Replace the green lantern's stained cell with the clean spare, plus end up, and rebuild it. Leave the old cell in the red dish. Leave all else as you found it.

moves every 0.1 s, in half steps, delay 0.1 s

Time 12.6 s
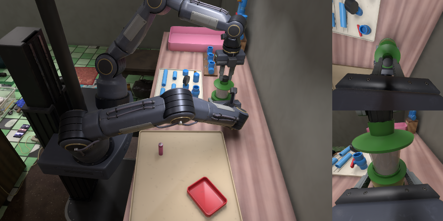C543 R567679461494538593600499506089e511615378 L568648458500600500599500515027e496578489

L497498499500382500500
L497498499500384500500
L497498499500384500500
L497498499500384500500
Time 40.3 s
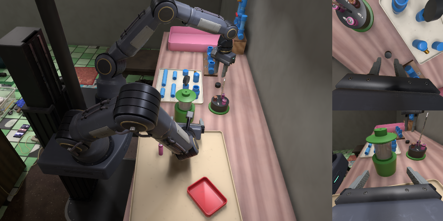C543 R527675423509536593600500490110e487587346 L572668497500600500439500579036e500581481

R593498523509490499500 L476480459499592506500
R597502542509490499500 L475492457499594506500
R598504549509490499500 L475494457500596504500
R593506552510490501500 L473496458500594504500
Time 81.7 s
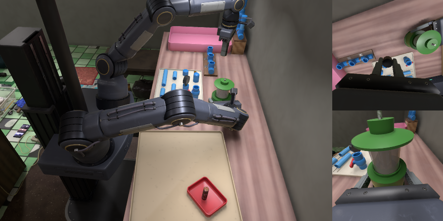C543 R568680461494537593600500506089e512616377 L572640495500600500455500410027e498578469

L474496393500492500500
L474498390500490500500
L474502393500492500500
L477506405500494500500
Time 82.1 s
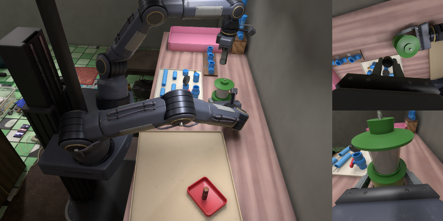C543 R568680461494537593600500506089e512616377 L567640475500600500461500408027e491575459

L483510430500494500500
L488516453
L493514478
R497506499 L496510493
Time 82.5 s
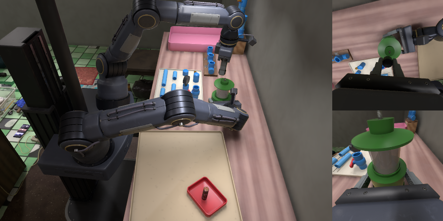C543 R568680461494537593600500506089e512616377 L564642460500600500464500407027e486574452

L497504499
hold
hold
hold
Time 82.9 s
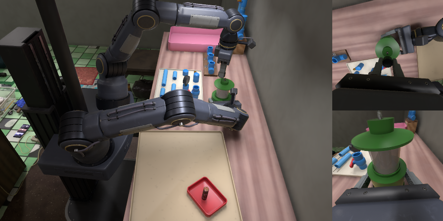C543 R568680461494537593600500506089e512616377 L564644459500600500464500407027e486574451

hold
L504500500500486500500
L512500497500470500500
L517502496500460500500
L518504495500458500500
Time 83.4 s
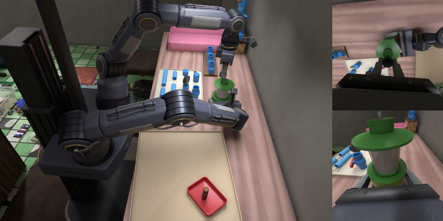C543 R568680461494537593600500506089e512616377 L566644459500600500477500403027e487576450

L512510497500468500500
L505514497499484498500e510512486
L499514498
L497514499
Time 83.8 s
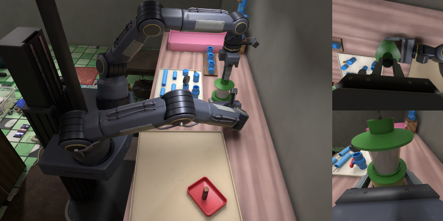C543 R568680461494537593600500506089e512616377 L568646458500600500496500400027e490579448

L498512501
L498510501
hold
hold
L497506499500546500500
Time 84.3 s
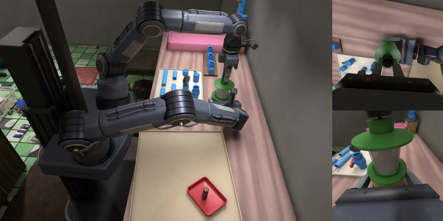C543 R568680461494537593600500506089e512616377 L568648458500600500496500400027e491579447

L497506499500592500500
L498506501500616500500
L498504501500616500500
L498504501500618500500
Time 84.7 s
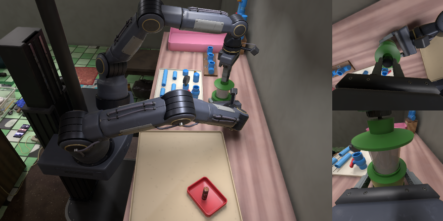C543 R568680461494537593600500506089e512616377 L568648458500600500439500421027e490577452

L498504501502618499500
L498504501502620499500
L499504503500618500500
L499504503500618500500
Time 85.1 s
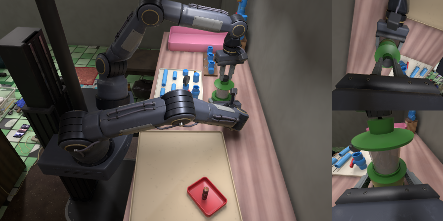C543 R568680461495537593600500506089e512616377 L568648458500600500400500491027e491575459

L499504503502620499500e505498526
L498504501502620499500
L500504500500616500500
L500504500500618500500
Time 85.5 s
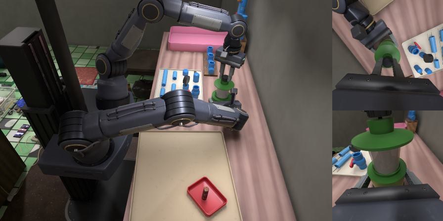C543 R568680461495537593600500506089e512616377 L568648458500600500427500568027e491574465

L500504500500620500500
L500504500500620500500
L500504500499620498500
L500504500499618498500
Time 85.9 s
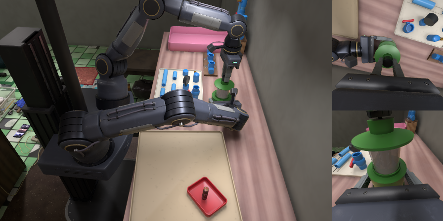C543 R568680461495537593600500506089e512616377 L568648458500600500502500600027e492574471

L500504500500618500500
L499504498500616500500
L499504498500618500500e505504518
L499504498500620500500
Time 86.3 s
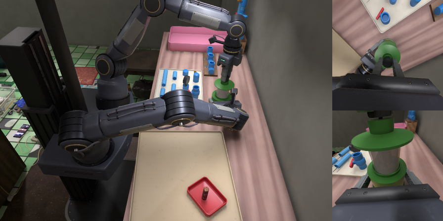C543 R568680461495537593600500506089e512616377 L568648458500600500575500567027e493574477

L499504498500618500500
L497504499500618500500
L497504499500620500500
L497504499500620500500
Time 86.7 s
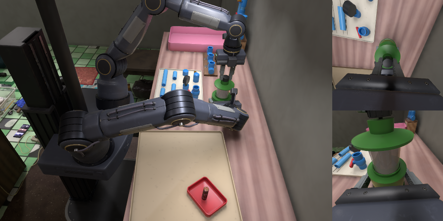C543 R568680461495537593600500506089e512616377 L568648458500600500599500489027e494575481

L497504499500618500500
L497504499500620500500
L496504498500618500500
L497504499500620500500
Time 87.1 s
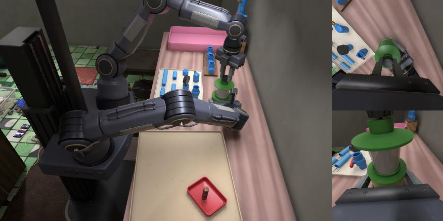C543 R568680461495537593600500506089e512616377 L568648458500600500559500419027e496576486

L497504499500610500500
L496504500500570500500
L496504500500530500500
hold
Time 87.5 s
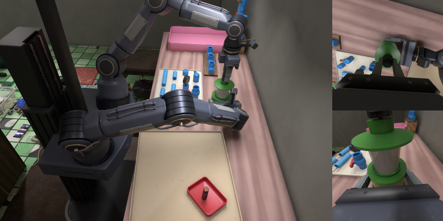C543 R568680461494537593600500506089e512616377 L568648458500600500501500400027e497578490

hold
L497498499
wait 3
L497498499500500500510
L497498499500500500509
hold
hold
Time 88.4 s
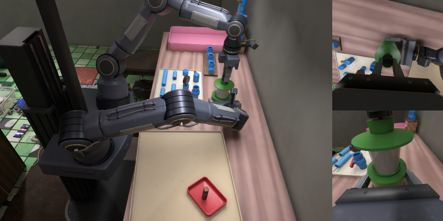C543 R568680461494537593600500506089e512616377 L568648458500600500499500400027e497578490

hold
hold
L500500500500496500500
L498502501500462500500
L497502499500418500500
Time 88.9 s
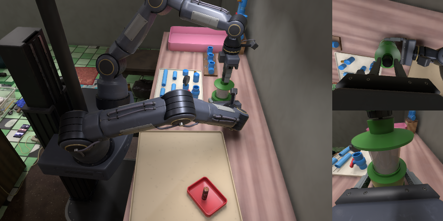C543 R568680461494537593600500506089e512616377 L568648458500600500500500400036e497578490

L497502499500392500500
L497500499500384500500
L497498499500382500500
L497498499500382500500
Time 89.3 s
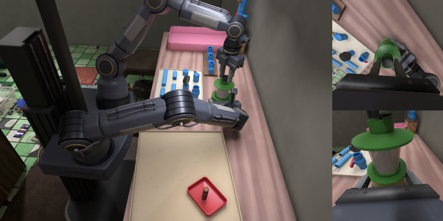C543 R568680461494537593600500506089e512616377 L568649458500600500563500422036e496577487

L498498501500382500500
L498498501500382500500
L499498498500384500500
L499500498500384500500
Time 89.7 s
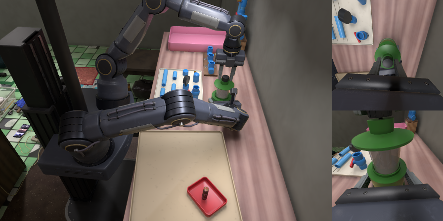C543 R568680461494537593600500506089e512616377 L568649458500600500600500495036e494575483

L497500499500384500500
L497498499500382500500
L497498499500384500500e497498469
L500498500500384500500
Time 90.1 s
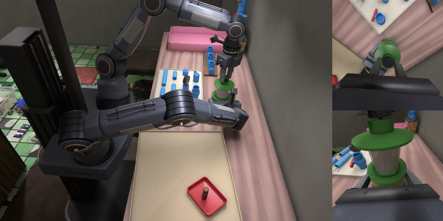C543 R568680461494537593600500506089e512616377 L568649458500600500571500571036e493574478

L500498500500382500500
L498498501500382500500
L497500499500382500500
L497500499500382500500
